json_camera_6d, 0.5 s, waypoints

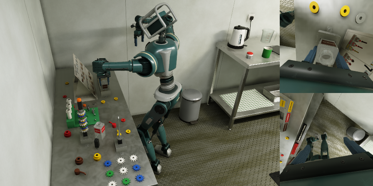R -5 -457 2125, 0 83 56, 49 -49 72, 110. L -304 -79 2021, 0 83 56, -96 15 -23, 55. Base. Camera 1157, 0 -83 -56
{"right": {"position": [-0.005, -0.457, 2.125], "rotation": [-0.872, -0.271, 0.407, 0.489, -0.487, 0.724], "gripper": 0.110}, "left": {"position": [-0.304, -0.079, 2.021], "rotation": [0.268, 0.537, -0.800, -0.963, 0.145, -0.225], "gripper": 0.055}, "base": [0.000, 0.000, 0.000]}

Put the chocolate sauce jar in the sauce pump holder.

{"right": {"position": [-0.005, -0.457, 2.125], "rotation": [-0.872, -0.271, 0.407, 0.489, -0.487, 0.724], "gripper": 0.110}, "left": {"position": [-0.304, -0.079, 2.021], "rotation": [0.268, 0.538, -0.799, -0.963, 0.145, -0.225], "gripper": 0.072}, "base": [0.000, 0.000, 0.000]}
